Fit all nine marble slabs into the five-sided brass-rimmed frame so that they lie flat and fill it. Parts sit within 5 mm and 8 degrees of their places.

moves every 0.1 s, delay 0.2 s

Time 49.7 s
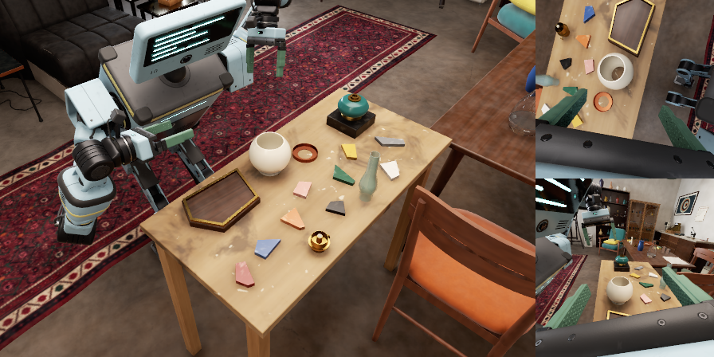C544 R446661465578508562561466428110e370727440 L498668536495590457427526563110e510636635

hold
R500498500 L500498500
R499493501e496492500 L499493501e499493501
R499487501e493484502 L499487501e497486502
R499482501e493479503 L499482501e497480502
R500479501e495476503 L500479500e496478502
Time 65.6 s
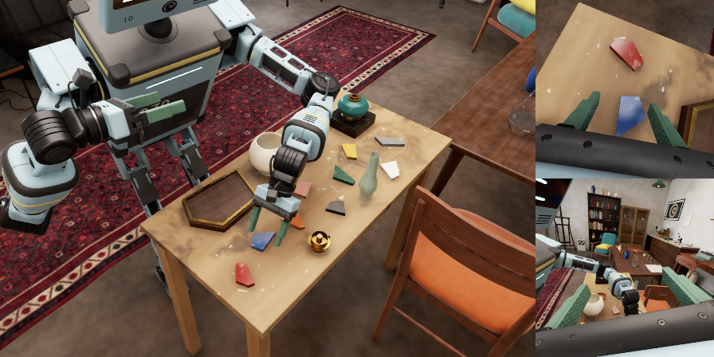C544 R453615426580507559558466426110e369675409 L497726429470585456418500557074e538676526

L500498500
L500496500
L499495502
L498495505500498500500
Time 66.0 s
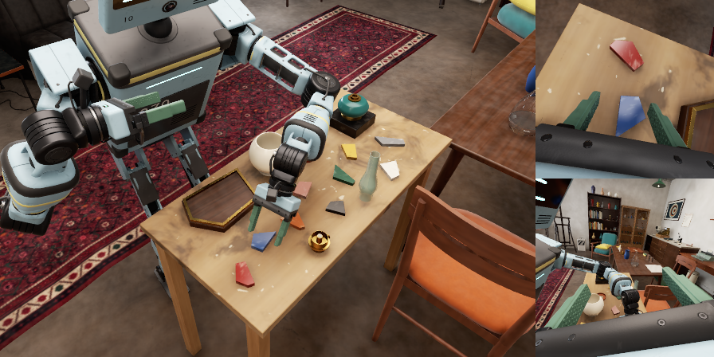C544 R453615426580507559558466426110e369675409 L497725429470585456418500557074e538676526

L496498508501496500500
L495503511501495500500
L494506510501496500500
L496507507500497500500
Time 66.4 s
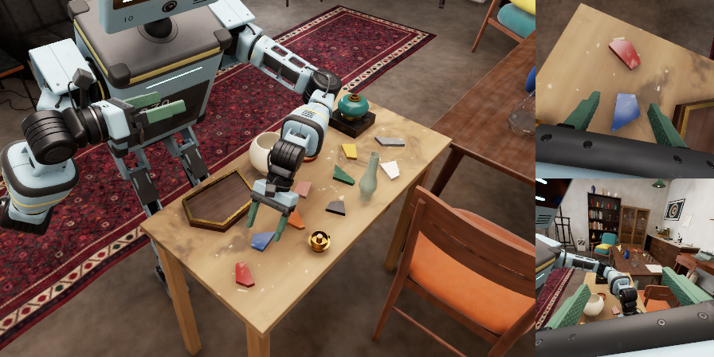C544 R453615426580507559558466426110e369675409 L497723431471585456416500554074e539675527

L498504504
hold
hold
hold
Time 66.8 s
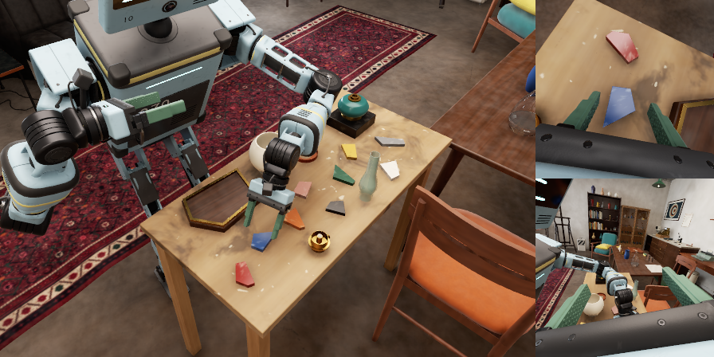C544 R453615426580507559558466426110e369675409 L495726434473585454413500550074e540676529

L500508500501500500500
L500516500
L500518501
L501515501
L501511500
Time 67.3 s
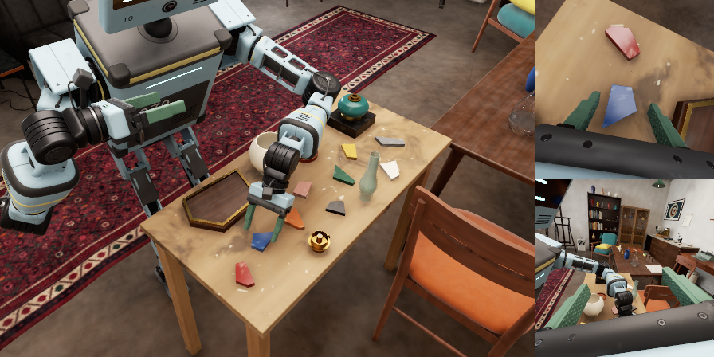C544 R453615426580507559558466426110e369675409 L495730434473585455414499550074e540678529

L500506500
hold
L500501500
L500500500500501500460
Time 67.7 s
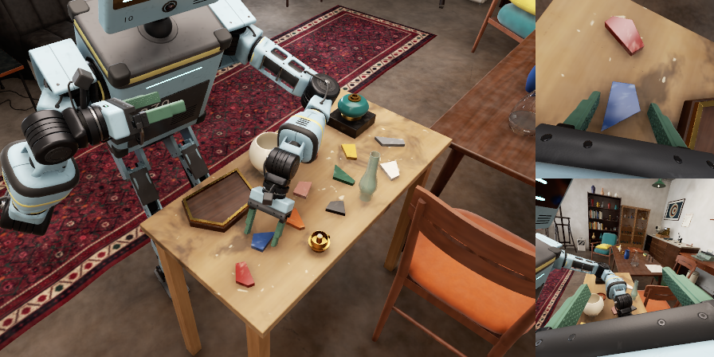C544 R453615426580507559558466426110e369675409 L495734434473585455413499550074e539680530

L500500500500501500460
L500500500500500500460
L500500500500499500460
L500500500500500500490
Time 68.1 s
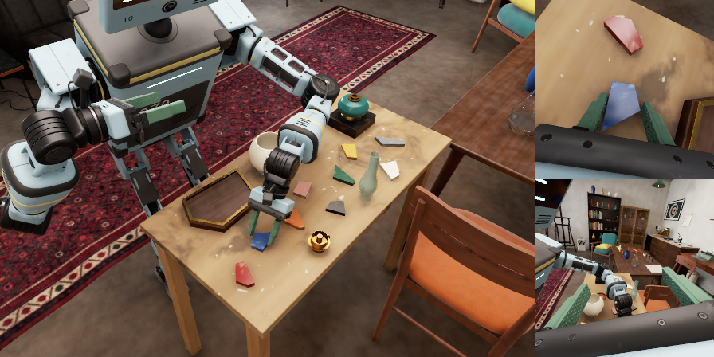C544 R453615426580507559558466426110e369675409 L495734434473585455414499551050e539680530

L500500500500500500490
L500500500500500500490
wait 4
L500498500
L500494500
L500486500500501500500
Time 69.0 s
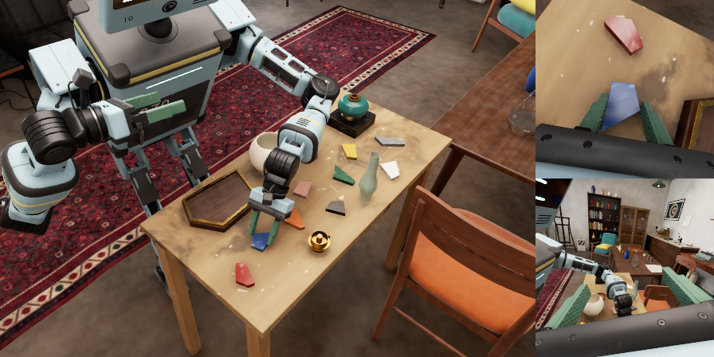C544 R453615426580507559558466426110e369675409 L495734434473585455414499551049e539680530

L499480501500503500500
L495474503500507500500
L490471507500510500500
L481477514500513500500
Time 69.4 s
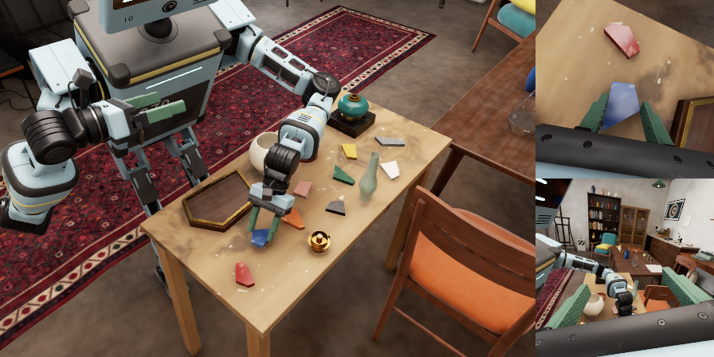C544 R453615426580507559558466426110e369675409 L495729434472585456415499552049e540678529

L472484520500516500500e503491500
L464492525500517500500
L459497529500516500500
L457501531500516500500
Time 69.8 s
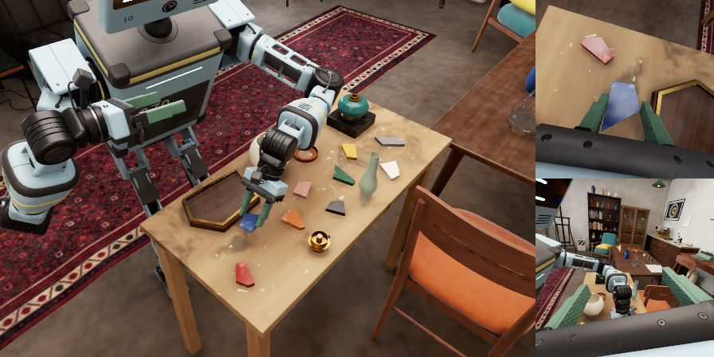C544 R453615426580507559558466426110e369675409 L488719439466585461424499565049e541673529

L458501530500516500500
L458504530500516500500
L459507529501516500500
L464510526501515500500e492506491
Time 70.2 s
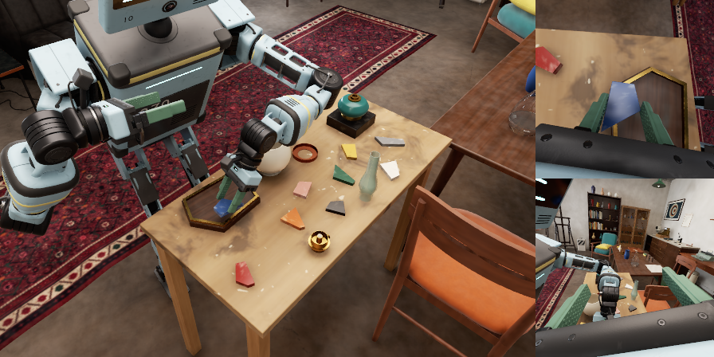C544 R453615426580507559558466426110e369675409 L468718452456585471445500583049e540675528

L471511522500513500500e493505492
L480509515500509500500
L488506509500505500500
L494503504
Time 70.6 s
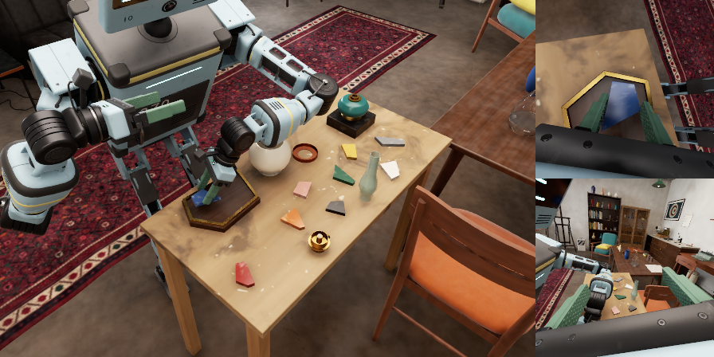C544 R453615426580507559558466426110e369675409 L452722464451586482465500594049e537678525

hold
L500500500500500501500
hold
hold
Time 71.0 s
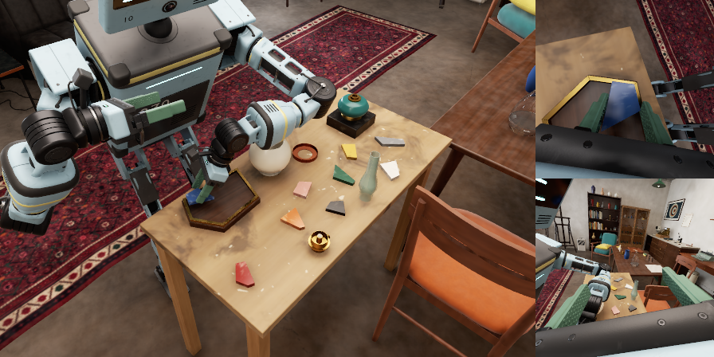C544 R453615426580507559558466426110e369675409 L449724466451586484469500595049e536679524

hold
L500500500
L500501501
L500503501
L500504500
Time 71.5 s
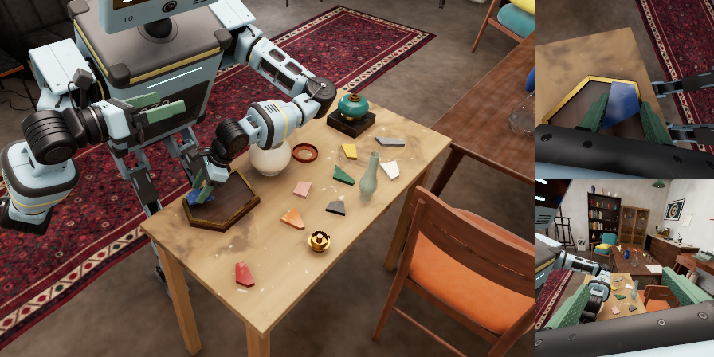C544 R453615426580507559558466426110e369675409 L449724466450585484469499595049e536679524

L500505500
L500505500
L501505500
L501504500
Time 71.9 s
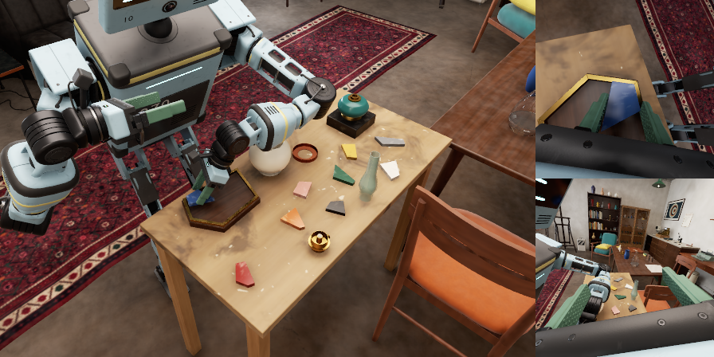C544 R453615426580507559558466426110e369675409 L449726467450585484469499595049e536680524

L500504500
L500503500
L500503500
L500500500
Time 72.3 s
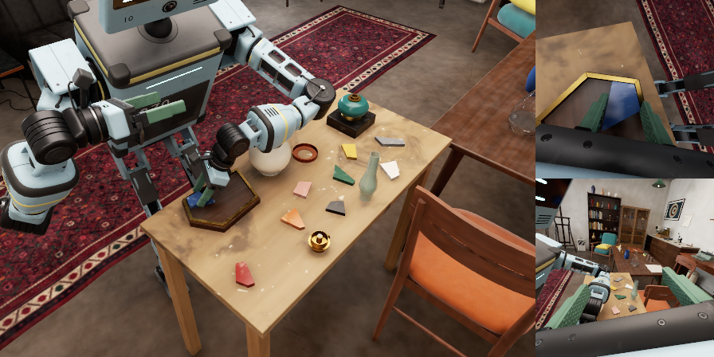C544 R453615426580507559558466426110e369675409 L449728467450585484469499595049e536681525

hold
hold
hold
hold
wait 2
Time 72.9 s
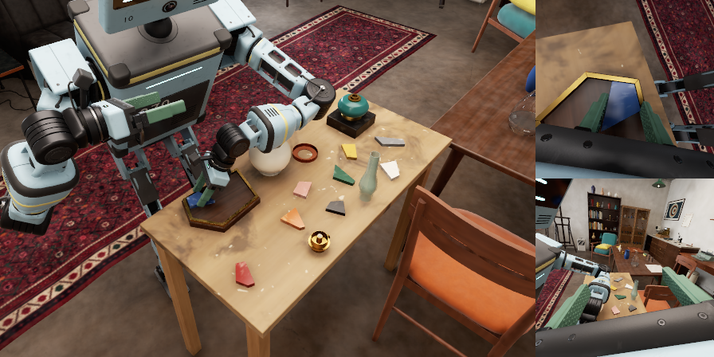C544 R453615426580507559558466426110e369675409 L449728467450585484469499595049e536681525

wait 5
L499500500
L498499500
hold
L499500501500500500510
L500500501500500500509
L500500500
hold
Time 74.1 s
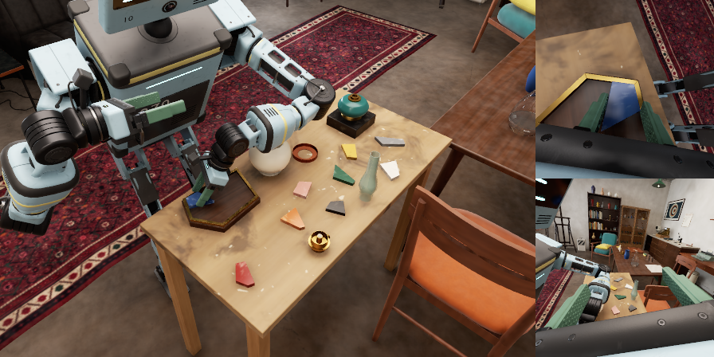C544 R453615426580507559558466426110e369675409 L449728467450585484469500595057e535681524

hold
hold
L500498500
L501495500
L506491497498499499500
